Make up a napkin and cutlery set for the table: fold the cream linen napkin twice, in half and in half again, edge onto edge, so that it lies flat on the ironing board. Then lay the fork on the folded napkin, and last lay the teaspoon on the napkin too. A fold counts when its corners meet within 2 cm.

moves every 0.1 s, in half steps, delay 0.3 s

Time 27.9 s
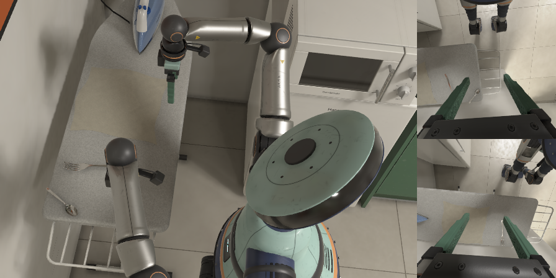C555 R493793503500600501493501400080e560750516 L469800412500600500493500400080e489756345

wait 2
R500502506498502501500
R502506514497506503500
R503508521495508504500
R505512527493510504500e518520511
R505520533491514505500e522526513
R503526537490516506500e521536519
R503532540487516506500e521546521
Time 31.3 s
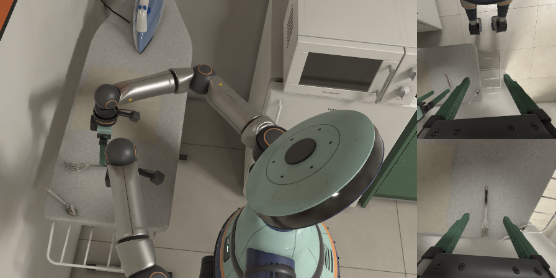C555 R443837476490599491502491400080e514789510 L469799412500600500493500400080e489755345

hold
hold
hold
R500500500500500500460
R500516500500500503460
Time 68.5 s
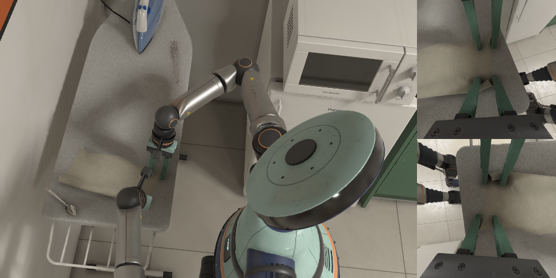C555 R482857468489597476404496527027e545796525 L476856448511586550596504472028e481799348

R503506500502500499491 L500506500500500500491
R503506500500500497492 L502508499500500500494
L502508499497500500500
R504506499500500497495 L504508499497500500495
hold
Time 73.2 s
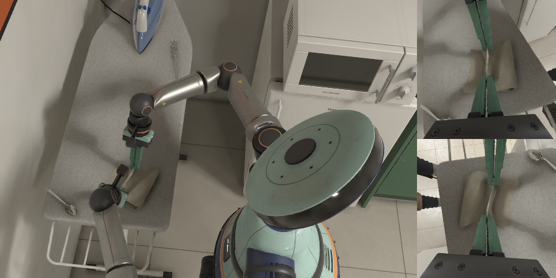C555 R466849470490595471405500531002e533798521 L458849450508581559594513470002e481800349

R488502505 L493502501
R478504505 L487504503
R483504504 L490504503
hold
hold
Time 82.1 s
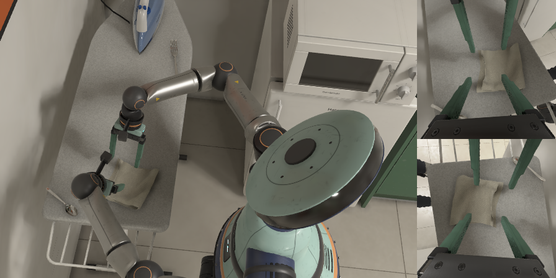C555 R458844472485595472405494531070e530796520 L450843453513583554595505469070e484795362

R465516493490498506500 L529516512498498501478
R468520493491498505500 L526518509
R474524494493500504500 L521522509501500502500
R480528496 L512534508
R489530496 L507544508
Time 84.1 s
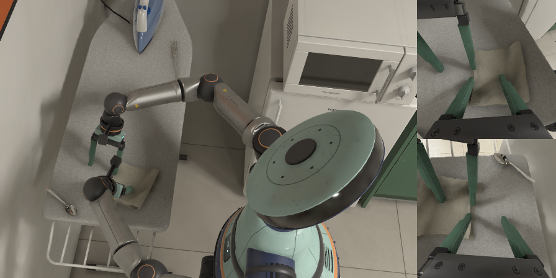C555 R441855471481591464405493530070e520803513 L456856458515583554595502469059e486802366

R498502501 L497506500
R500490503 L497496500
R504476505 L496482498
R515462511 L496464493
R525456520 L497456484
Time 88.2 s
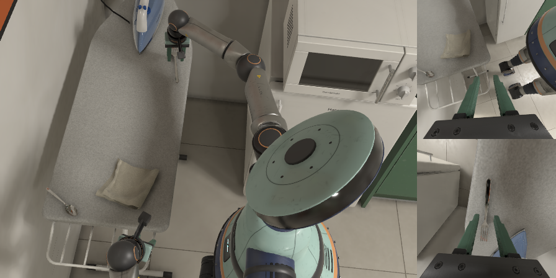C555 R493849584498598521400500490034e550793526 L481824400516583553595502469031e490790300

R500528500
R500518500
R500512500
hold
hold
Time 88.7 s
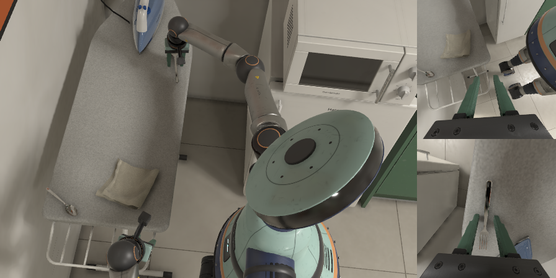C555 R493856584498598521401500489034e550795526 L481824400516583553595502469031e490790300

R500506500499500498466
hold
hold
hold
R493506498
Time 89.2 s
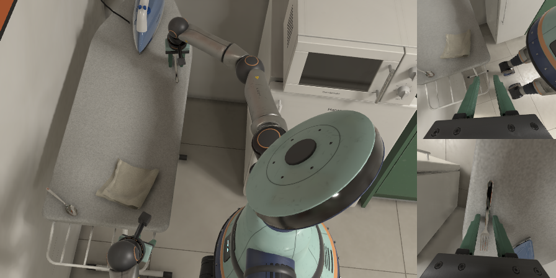C555 R494857584499598521401501490024e549795526 L481824400515583553595502469031e490790300

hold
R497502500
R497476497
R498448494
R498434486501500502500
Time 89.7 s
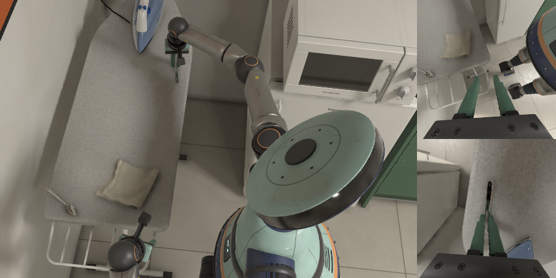C555 R493857584498598521401500489007e549795526 L481824400516583553595502469031e490790300

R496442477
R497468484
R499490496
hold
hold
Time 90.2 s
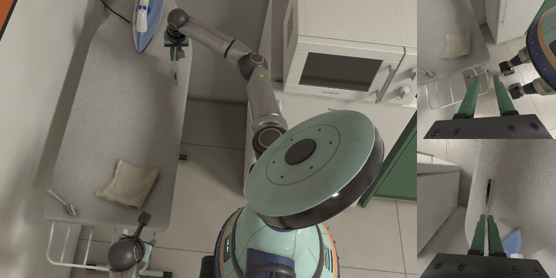C555 R492844581497598522401500489001e552792527 L481824400516583553595502469031e490790300

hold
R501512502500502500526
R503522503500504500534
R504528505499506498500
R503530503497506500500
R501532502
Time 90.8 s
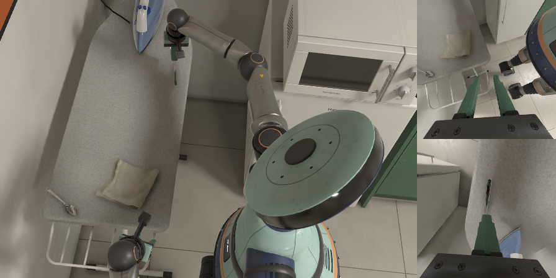C555 R492845581498598521400500490003e552792527 L481824400516583553595502469031e490790300

R500534500
R500532500
R499528498
R499520498
R500514500
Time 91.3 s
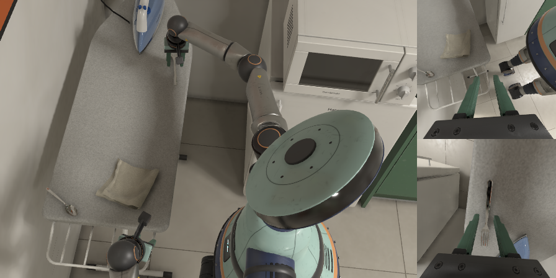C555 R493854581499598520400500493034e551794527 L481824400516583553595502469031e490790300

hold
hold
R500510500500500500466
hold
hold
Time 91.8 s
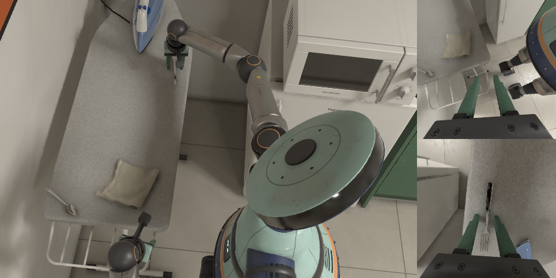C555 R493857581498598521400500493034e551795527 L481824400515583553595502469031e490790300

hold
hold
hold
hold
hold
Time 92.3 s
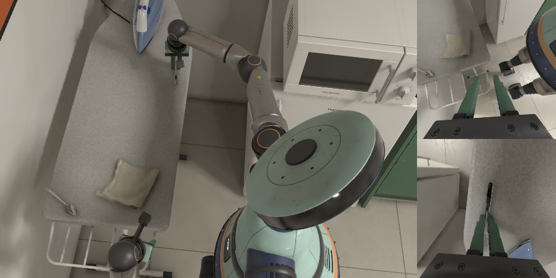C555 R493857581499598521400500494007e551795527 L481824400516583553595502469031e490790300

R494490500
R494472500
R499454496
R498448489
R497456484
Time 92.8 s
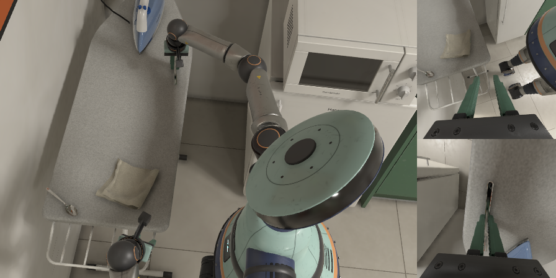C555 R493856581498598521400500493007e551795527 L481824400516583553595502469031e490790300

R497466484
R499480490
hold
hold
hold
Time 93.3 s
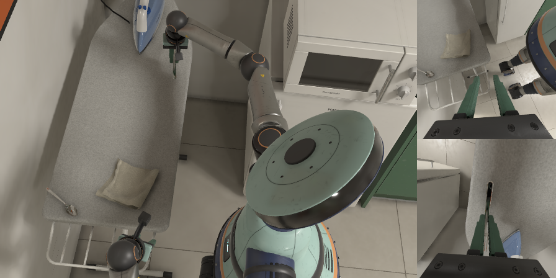C555 R492844578498598521400499493007e553792527 L481824400516583553595502469031e490790300

hold
R493498477498514501500
R488496452497532503500
R485494431493548504500
R482494418490558506500
R480492412490564506500
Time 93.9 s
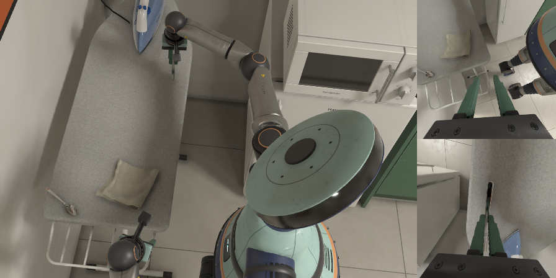C555 R491844574499598520400499501007e553792527 L481824400516583553595502469031e490790300

R480492409490564506500
R479494408490564506500
R480494409490564506500
R480494409490566503500
R480496409493566501500
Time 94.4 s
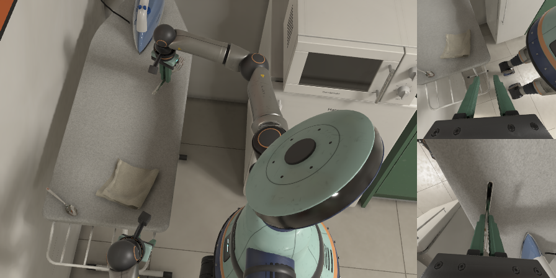C555 R485842551503599512416495554007e552792527 L481824400516583553595502469031e490790300

R480498409493566498500
R478498410493566498500
R478498410493566498500e467504492
R481498411493566498500e469500492
R480500409493566498500
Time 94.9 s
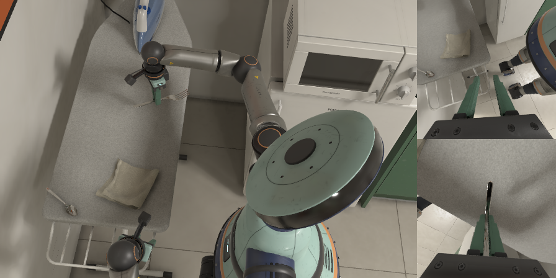C555 R479841527505600504462499593007e547794526 L481824400516583553595502469031e490790300

R479502408492566497500
R477502406495564494500
R478504400495564491500
R477504396495566488500
R475506397495566488500
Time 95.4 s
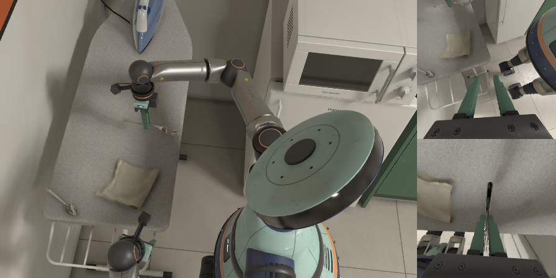C555 R473841504507600495517504599007e537796523 L481824400516583553595502469031e490790300

R475506397497566490500
R476506399497564490500
R483508419495552491500
R488512447498538494500
R494524468497522497500
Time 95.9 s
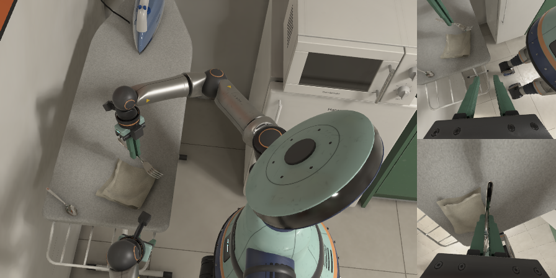C555 R466842474510598486574502567007e522800516 L481824400516583553595502469031e490790300

R496534483499508498500
R496524493
R499508498
hold
hold
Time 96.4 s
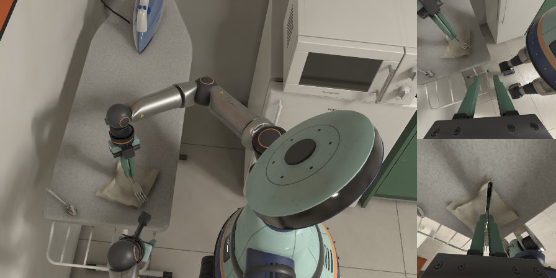C555 R463848463510598482588500547007e516803511 L481824400516583553595502469031e490790300

R500516503
R498530504
R498528504
R498520504
R498516501
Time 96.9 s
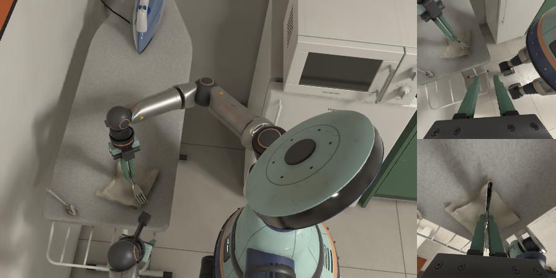C555 R463851463510598482588500547007e517804510 L481824400516583553595502469031e490790300

R500514500500500500510
hold
R500502500
hold
R498496501501500502500
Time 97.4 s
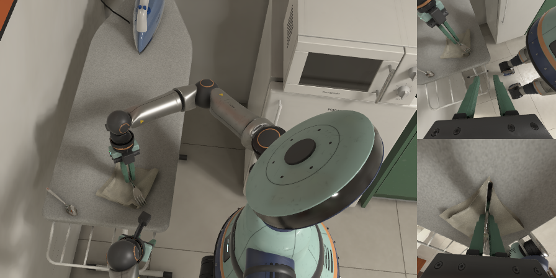C555 R463856463510598482588500547013e517806510 L481824400516583553595502469031e490790300

R498474501505496506500
R492450499509492511505
R463444487517488517500
R432452474522484523506
R412470465525482523500
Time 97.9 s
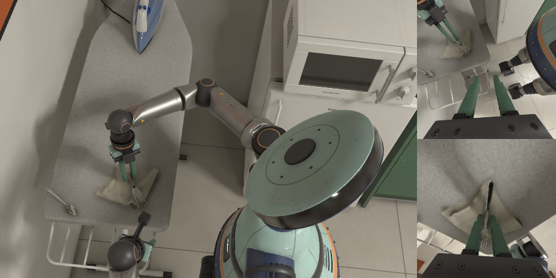C555 R462852464507599484587501549017e517806511 L481824400516583553595502469031e490790300

R402486460527482522500
R398492456527482522500
R396494455525482520508
R397496457527482522500
R401498459528484521500
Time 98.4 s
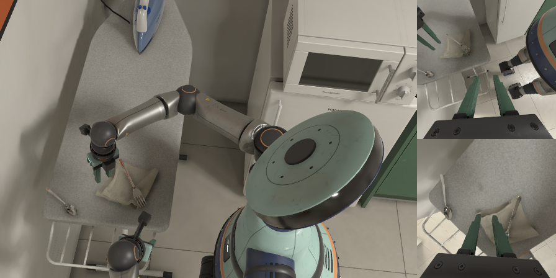C555 R441843456489599506578505563025e503799498 L481824400516583553595502469031e490790300

R417506465523486517500
R438518474516490513500
R461532486
R481538493
R493526498
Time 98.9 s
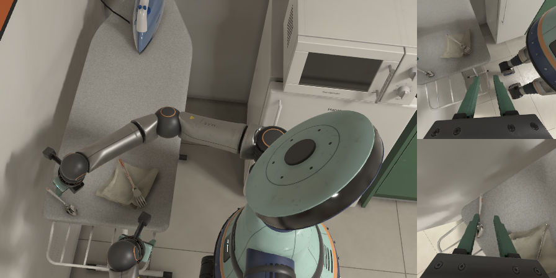C555 R416843445472592526567500574033e491795474 L481824400516583553595502469031e490790300

hold
hold
R500500500
R500504500
R500518500
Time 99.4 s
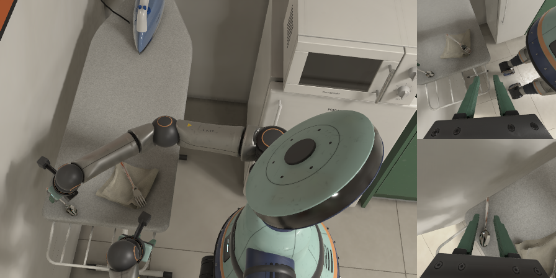C555 R412849444470591527567500575033e489797468 L481824400516583553595502469031e490790300

R500532503
R500534503
R501528502
R500520500
R500512500
hold
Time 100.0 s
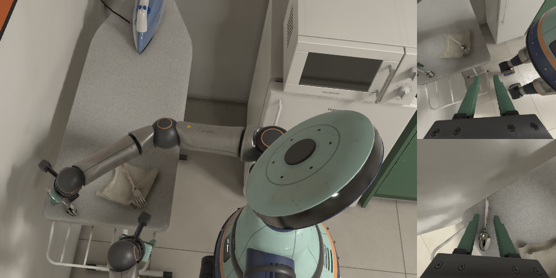C555 R412855444470591527567500575033e490799468 L481824400516583553595502469031e490790300

hold
R500508500500500500466
hold
hold
R495506494497500500500
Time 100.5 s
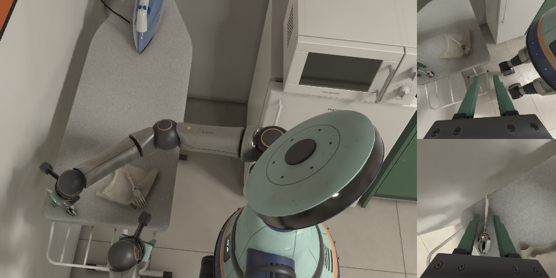C555 R413857444470591528567500575033e490801468 L481824400515583553595502469031e490790300

hold
hold
R500502497
R502478499
R506448500
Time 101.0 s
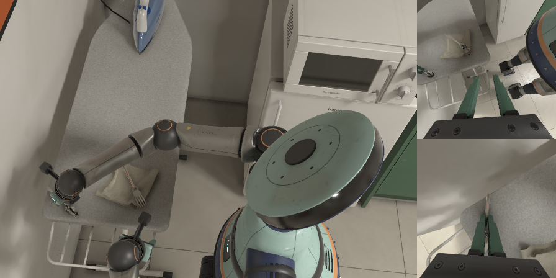C555 R413857445470591528567499574005e490801467 L481824400516583553595502469031e490790300

R515434505
R522444507
R515468505
hold
hold
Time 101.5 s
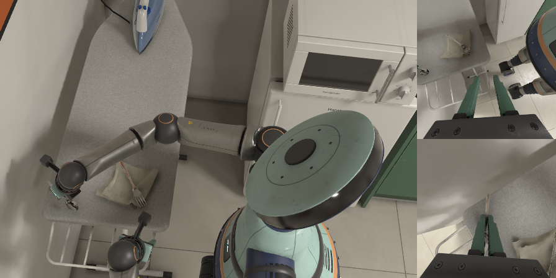C555 R414848445470591527567500574005e490797470 L481824400516583553595502469031e490790300

hold
R528494508500506500500
R558490519500514500500
R587488531499520498500
R605490536499524498500
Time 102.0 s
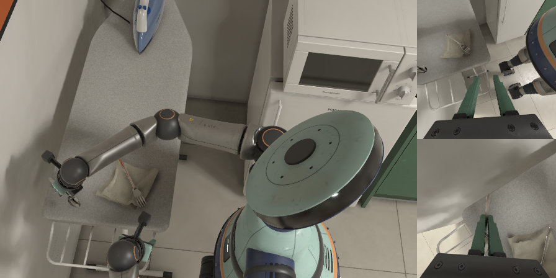C555 R417844445470591527567500574005e490795472 L481824400516583553595502469031e490790300

R613496540500530497500e533486572
R615504538500532497500e534466563
R598514531500528497500e530464553
R579524527500522497500e524468537 Le499500498
R548538516e515484521
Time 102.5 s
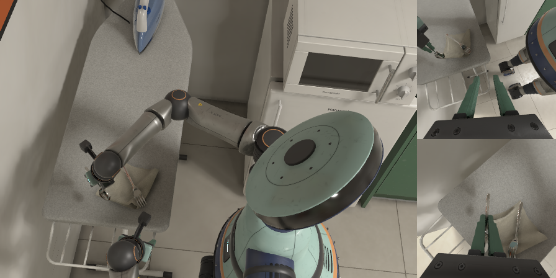C555 R442841453475591533582501558005e497795489 L481825400516583553595502469031e490790300

R521540506500504497500e505500509
R507528502e503508500
R501510502e500502500
hold
hold
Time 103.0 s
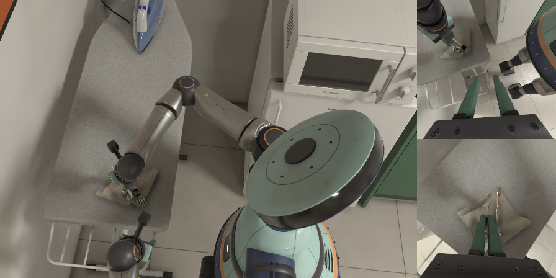C555 R456849458481591536588500547005e503789498 L481824400516583553595502469031e490790300

R500514500
R500526500
R500526500
R500518500
R500514500
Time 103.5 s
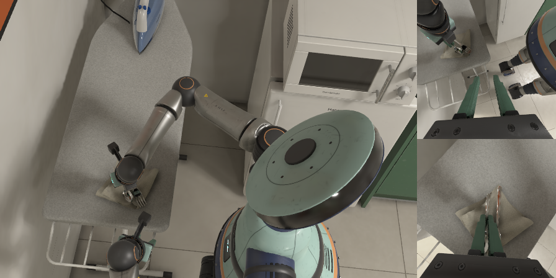C555 R456851458481591536588500547005e503790498 L481824400516583553595502469031e490790300

R500512500500500500512
hold
hold
hold
R500496500
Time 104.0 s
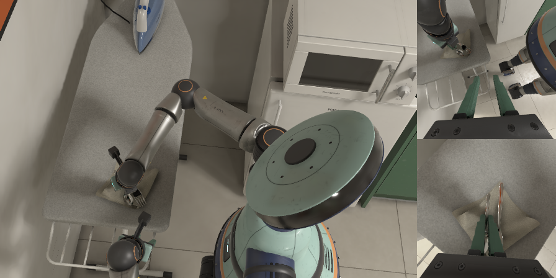C555 R456856458481591536588500547010e503792498 L481824400516583553595502469031e490790300

R502478496
R505454496500500500503
R511438504
R516430513500500500513
R520438523e520456520
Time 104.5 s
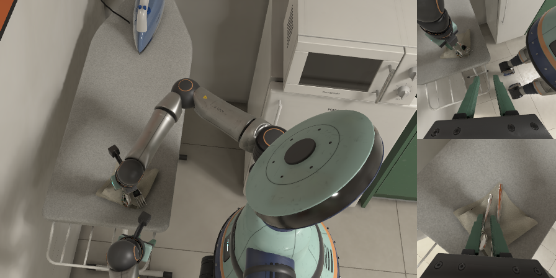C555 R457852457481591536588500547017e502792498 L481824400516583553595502469031e490790300

R523450527500500500517e525452523
R526452533e532458528
R530450538500500500516e539460533
R531448539e542466533
R528448536502502499509e539468527
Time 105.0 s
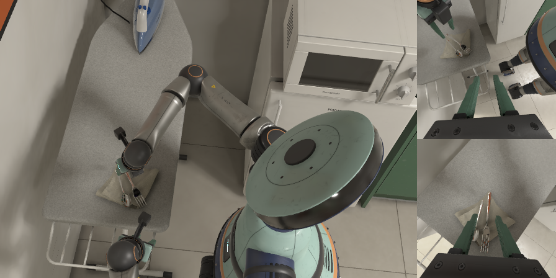C555 R462836462481591536588500547046e507782502 L481824400516583553595502469031e490790300

R522458529e531472518
R515472521e526478515
R509484513500500500500
hold
hold
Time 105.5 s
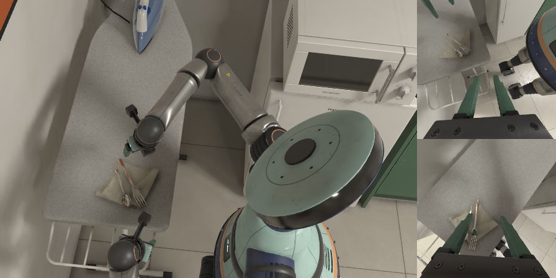C555 R469823471481591536588500547064e517772510 L481824400516583553595502469031e490790300

hold
hold
hold
hold
hold
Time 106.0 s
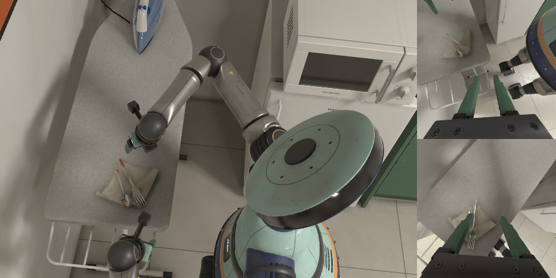C555 R470822472481591536588500547064e519771511 L481824400516583553595502469031e490790300

hold
hold
hold
hold
hold
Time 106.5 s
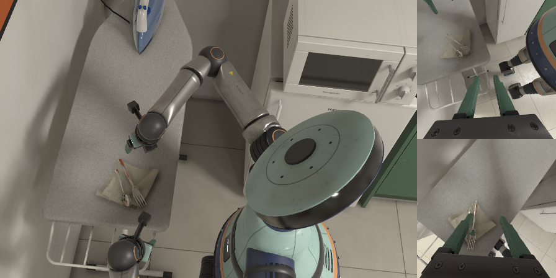C555 R470822472481591536588500547064e519771511 L481824400516583553595502469031e490790300

done
